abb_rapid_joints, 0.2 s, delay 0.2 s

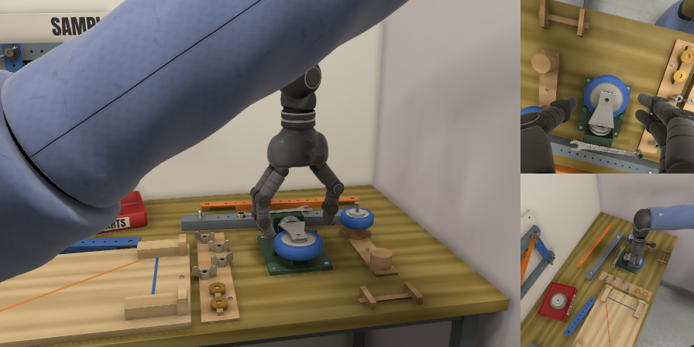R joints 20 125 -29 120 -69 25 20, 413 -708 94, 0 0 -100, 0 100 0, 101, tips 0 -62 176, 15 61 178, -15 61 178. Torso joints 467. Base. Camera -316 -415 434, 91 -28 -30, -30 -96 -2
MoveAbsJ [20.3,125.1,-29.0,120.3,-68.8,25.3,19.9], vmax, fine, tool0;
g_MoveTo 100.8;
Set_thumb [0.0,-62.4,176.4];
Set_index [15.2,61.1,178.1];
Set_middle [-15.2,60.9,178.1];
Set_torso [466.6];
Set_base [0.0,0.0,0.0];

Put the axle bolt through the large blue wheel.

MoveAbsJ [20.0,126.1,-28.3,119.5,-69.1,26.8,16.3], vmax, fine, tool0;
g_MoveTo 75.5;
Set_thumb [0.0,-49.4,176.4];
Set_index [15.2,47.9,178.1];
Set_middle [-15.2,47.7,178.1];
Set_base [0.1,-0.2,0.0];
